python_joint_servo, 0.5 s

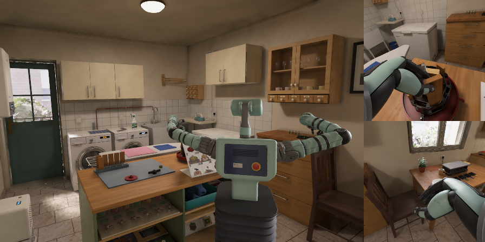R joints 43 105 -14 110 92 -106 164, 505 -516 1171, 68 -2 -73, -3 -100 0, 16, tips 13 25 104, 18 54 106, 3 54 105. L joints 81 82 -58 49 149 -83 24, 605 477 1105, 0 -56 -83, -100 -7 4, 7, tips 13 -28 105, 19 -48 106, 3 -49 105. Torso joints 219. Base. Camera -1269 52 1474, 96 24 -12, 24 -97 -1
right.servo_j([0.747, 1.830, -0.247, 1.916, 1.597, -1.847, 2.863])
right.gripper.move(0.016)
right.move_thumb(0.013, 0.025, 0.104)
right.move_index(0.018, 0.054, 0.106)
right.move_middle(0.003, 0.054, 0.105)
left.servo_j([1.414, 1.432, -1.007, 0.863, 2.597, -1.444, 0.426])
left.gripper.move(0.007)
left.move_thumb(0.013, -0.028, 0.105)
left.move_index(0.019, -0.048, 0.106)
left.move_middle(0.003, -0.049, 0.105)
torso.move(0.219)
base.move(0.000, 0.000, 0.000)

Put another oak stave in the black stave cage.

left.servo_j([1.386, 1.436, -1.002, 0.885, 2.594, -1.413, 0.412])
left.gripper.move(0.000)
left.move_thumb(0.015, -0.043, 0.101)
left.move_index(0.018, -0.038, 0.102)
left.move_middle(0.004, -0.044, 0.103)
